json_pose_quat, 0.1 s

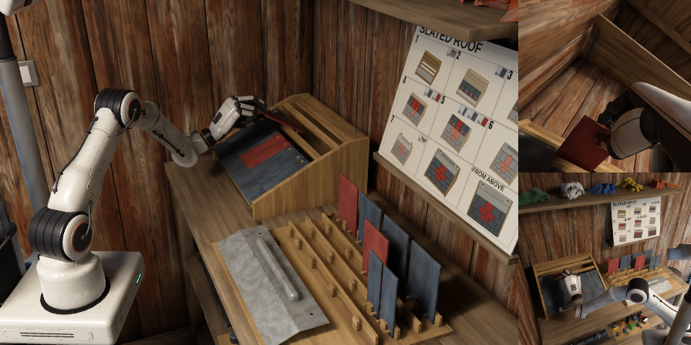R 489 708 232, 89 42 -19, 19 4 98, 0, tips 21 56 175, 34 76 178, 10 78 178, -15 61 79, -31 59 73. Base. Camera 647 -1070 928, -9 88 -46, 100 8 -4
{"arm": {"position": [0.489, 0.708, 0.232], "rotation": [0.328, 0.425, 0.643, 0.545], "gripper": 0.000, "thumb": [0.021, 0.056, 0.175], "index": [0.034, 0.076, 0.178], "middle": [0.010, 0.078, 0.178], "ring": [-0.015, 0.061, 0.079], "little": [-0.031, 0.059, 0.073]}, "base": [0.000, 0.000, 0.000]}

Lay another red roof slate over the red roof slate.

{"arm": {"position": [0.483, 0.707, 0.221], "rotation": [0.319, 0.422, 0.651, 0.544], "thumb": [0.024, 0.078, 0.167], "index": [0.030, 0.062, 0.172], "middle": [0.008, 0.063, 0.170]}}
